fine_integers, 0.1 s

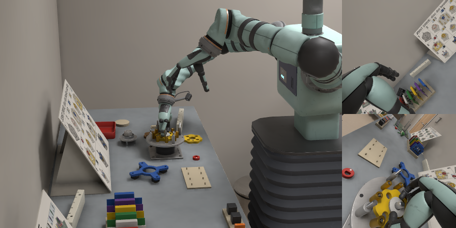R 447 -255 73, -1 1 -100, 37 93 0, 19, tips 14 17 91, 14 59 92, 6 38 52. L 437 239 405, 0 0 -100, -100 0 0, 81, tips 13 10 103, 18 -89 104, 3 -90 105. Base. Camera 646 1688 859, -11 -94 -34, -99 11 0
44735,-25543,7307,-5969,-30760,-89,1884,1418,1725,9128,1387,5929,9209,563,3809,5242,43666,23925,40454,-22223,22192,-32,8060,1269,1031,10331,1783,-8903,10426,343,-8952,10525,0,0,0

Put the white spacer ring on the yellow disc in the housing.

44743,-25531,7333,-5969,-30760,-91,386,1503,2813,8752,1565,4829,8773,565,3812,5233,43680,23916,40446,-22220,22189,-39,8060,1267,1031,10331,1784,-8903,10426,343,-8952,10525,-1,-4,2
